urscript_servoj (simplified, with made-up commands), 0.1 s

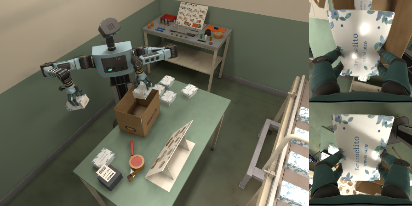R joints 115 80 -93 120 -76 95 59, 411 -299 349, 16 12 -98, -95 29 -12, 70, tips 18 -41 131, 19 46 131, -19 46 131, -19 -45 131. L joints 115 55 -93 127 -75 100 -54, 372 189 337, 8 11 -99, -58 -80 -14, 69, tips 18 41 131, 19 -44 131, -19 -44 131, -19 43 131. Torso joints 802. Base. Camera 1532 108 1338, -69 9 -72, 19 98 -6
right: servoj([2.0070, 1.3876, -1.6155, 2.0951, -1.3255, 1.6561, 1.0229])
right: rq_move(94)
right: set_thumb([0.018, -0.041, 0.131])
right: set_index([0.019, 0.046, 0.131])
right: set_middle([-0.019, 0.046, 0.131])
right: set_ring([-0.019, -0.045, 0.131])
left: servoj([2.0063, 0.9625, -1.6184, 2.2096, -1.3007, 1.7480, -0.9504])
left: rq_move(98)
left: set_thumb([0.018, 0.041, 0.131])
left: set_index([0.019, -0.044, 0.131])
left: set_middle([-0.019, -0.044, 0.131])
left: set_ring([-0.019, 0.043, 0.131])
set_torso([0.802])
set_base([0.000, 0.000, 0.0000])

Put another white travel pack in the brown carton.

right: servoj([2.0076, 1.3875, -1.6151, 2.0949, -1.3253, 1.6570, 1.0230])
right: rq_move(128)
right: set_thumb([0.018, -0.038, 0.131])
right: set_index([0.019, 0.040, 0.131])
right: set_middle([-0.019, 0.041, 0.131])
right: set_ring([-0.019, -0.040, 0.131])
left: servoj([2.0057, 0.9686, -1.6189, 2.2129, -1.3030, 1.7478, -0.9537])
left: rq_move(133)
left: set_thumb([0.018, 0.037, 0.131])
left: set_index([0.019, -0.039, 0.131])
left: set_middle([-0.019, -0.038, 0.131])
left: set_ring([-0.019, 0.038, 0.131])
set_base([0.000, 0.000, -0.0002])
